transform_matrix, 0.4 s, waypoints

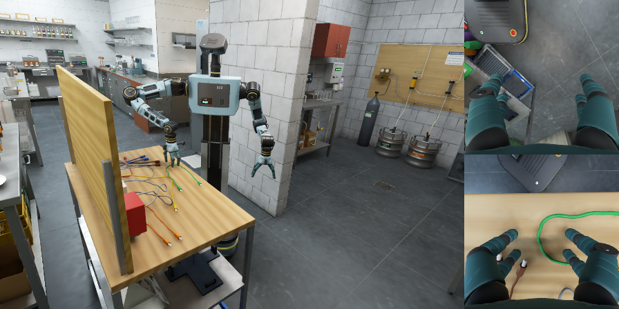R 276 -226 876, 0 0 -100, 75 66 0, 69, tips 19 -43 129, 19 43 129, -19 43 129, -19 -43 129. L 272 339 834, 0 0 -100, 0 100 0, 112, tips 19 66 131, 19 -66 131, -19 -66 131, -19 66 131. Base. Camera 1660 188 1540, -92 -3 -39, -6 100 5
right matrix: -0.657 0.754 0.001 0.276 0.754 0.657 0.000 -0.226 -0.001 0.001 -1.000 0.876; gripper: 0.069; thumb: 0.019 -0.043 0.129; index: 0.019 0.043 0.129; middle: -0.019 0.043 0.129; ring: -0.019 -0.043 0.129
left matrix: -1.000 0.000 -0.003 0.272 0.000 1.000 0.003 0.339 0.003 0.003 -1.000 0.834; gripper: 0.112; thumb: 0.019 0.066 0.131; index: 0.019 -0.066 0.131; middle: -0.019 -0.066 0.131; ring: -0.019 0.066 0.131
base: 0.000 0.000 0.000

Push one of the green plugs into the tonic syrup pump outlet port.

right matrix: -0.657 0.754 0.001 0.277 0.754 0.657 0.000 -0.228 -0.001 0.001 -1.000 0.913; gripper: 0.070; index: 0.019 0.043 0.130; ring: -0.019 -0.044 0.130
